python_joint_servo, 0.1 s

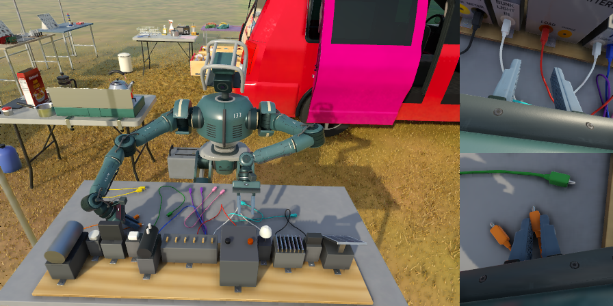R joints 79 46 -100 41 -45 92 -121, 514 -359 16, -21 62 -76, 94 33 1, 12. L joints 102 32 -110 115 -129 71 94, 523 100 114, 65 0 -76, 0 -100 0, 42. Torso joints 310. Base. Camera 1352 29 894, -85 0 -52, -1 100 2
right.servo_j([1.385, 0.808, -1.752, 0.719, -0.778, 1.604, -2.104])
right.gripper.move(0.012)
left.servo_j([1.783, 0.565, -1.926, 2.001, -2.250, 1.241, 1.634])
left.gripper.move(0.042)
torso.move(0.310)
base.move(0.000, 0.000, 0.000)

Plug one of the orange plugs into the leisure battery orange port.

right.servo_j([1.385, 0.810, -1.751, 0.723, -0.778, 1.602, -2.103])
right.gripper.move(0.000)
